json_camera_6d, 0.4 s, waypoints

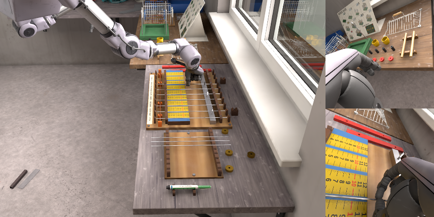R 133 -118 1541, -10 84 54, 42 -46 79, 0, tips 15 38 108, 21 51 110, 5 44 66, -12 42 59, -27 39 54. L -363 -463 1778, 1 84 54, -76 35 -54, 96, tips 15 12 123, 26 -105 124, 5 -106 125, -16 -106 122, -40 -102 103. Base. Camera 743, -1 -85 -53
{"right": {"position": [0.133, -0.118, 1.541], "rotation": [-0.903, -0.307, 0.300, 0.416, -0.456, 0.787], "gripper": 0.000, "thumb": [0.015, 0.038, 0.108], "index": [0.021, 0.051, 0.110], "middle": [0.005, 0.044, 0.066], "ring": [-0.012, 0.042, 0.059], "little": [-0.027, 0.039, 0.054]}, "left": {"position": [-0.363, -0.463, 1.778], "rotation": [0.646, 0.402, -0.649, -0.764, 0.353, -0.540], "gripper": 0.096, "thumb": [0.015, 0.012, 0.123], "index": [0.026, -0.105, 0.124], "middle": [0.005, -0.106, 0.125], "ring": [-0.016, -0.106, 0.122], "little": [-0.040, -0.102, 0.103]}, "base": [0.000, 0.000, 0.000]}

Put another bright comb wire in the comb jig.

{"right": {"position": [0.132, -0.117, 1.541], "rotation": [-0.903, -0.307, 0.300, 0.416, -0.456, 0.787], "gripper": 0.004, "thumb": [0.015, 0.031, 0.108], "index": [0.022, 0.062, 0.110], "middle": [0.005, 0.044, 0.069], "ring": [-0.012, 0.041, 0.061], "little": [-0.027, 0.038, 0.056]}, "left": {"position": [-0.363, -0.463, 1.778], "rotation": [0.646, 0.402, -0.649, -0.764, 0.353, -0.540], "gripper": 0.096, "thumb": [0.015, 0.012, 0.123], "index": [0.026, -0.105, 0.124], "middle": [0.005, -0.106, 0.125], "ring": [-0.016, -0.106, 0.122], "little": [-0.040, -0.102, 0.103]}, "base": [0.000, 0.000, 0.000]}
